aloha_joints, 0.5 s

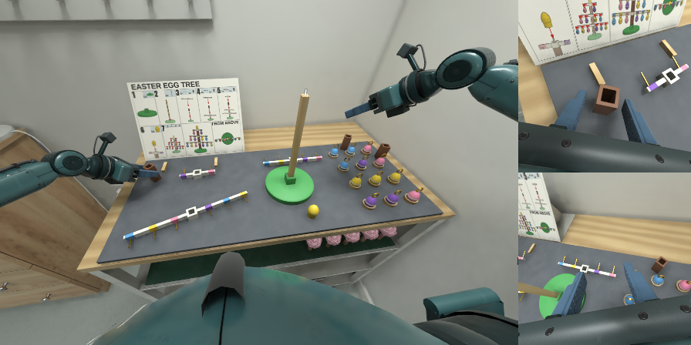R joints 87 78 -73 101 93 -55 -2, 550 -363 1116, 68 32 -66, 43 -90 0, 56. L joints 71 63 -85 86 98 -35 -22, 595 309 921, 57 -42 -71, -59 -81 1, 53. Torso joints 407. Base. Camera 110 -12 1339, 71 -10 -70, -14 -99 0
[1.242, 1.098, -1.475, 1.503, 1.717, -0.611, -0.389, 0.49, 1.513, 1.358, -1.275, 1.769, 1.629, -0.962, -0.032, 0.50, 0.407, 0.000, 0.000, 0.000]

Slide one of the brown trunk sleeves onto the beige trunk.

[1.212, 1.048, -1.475, 1.449, 1.714, -0.585, -0.405, 0.49, 1.512, 1.358, -1.276, 1.769, 1.630, -0.961, -0.033, 0.50, 0.408, 0.000, 0.000, 0.000]
